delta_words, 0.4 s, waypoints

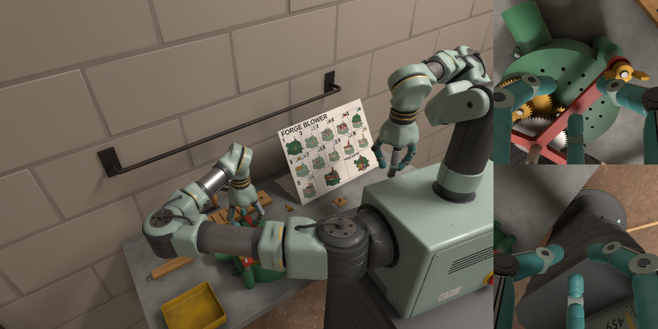R 340 557 693, 0 100 0, 65 0 -76, 29, tips 0 -23 146, 20 11 146, -20 11 146. L -77 741 715, -1 100 0, -17 0 99, 47, tips 0 32 147, 27 -16 147, -27 -16 147. Base. Camera 876, -6 59 81, 100 10 0

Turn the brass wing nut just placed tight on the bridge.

R left 1 tipaway 0 close 1t500500500i500500500m500500500 L left 19 down 1 away 32 tipaway 0 close 2t500497499i500500500m500500500 B500500500
